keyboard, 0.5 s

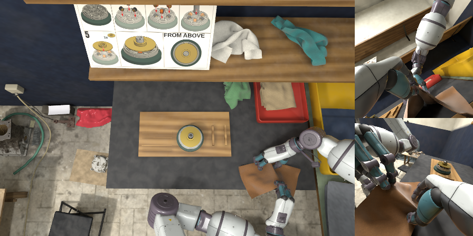R 422 1183 83, 0 94 -34, -100 0 0, 46, tips 21 25 153, 30 91 155, 6 92 154. L 437 1102 -5, 16 62 77, -13 79 -60, 0, tips 22 -47 154, 30 -64 155, 6 -60 154. Base. Camera 1209, 0 97 26, 100 0 0

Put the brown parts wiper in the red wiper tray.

R> a6 x36 thumb 2 24 -5 index 0 -17 -3 middle 0 -10 -2
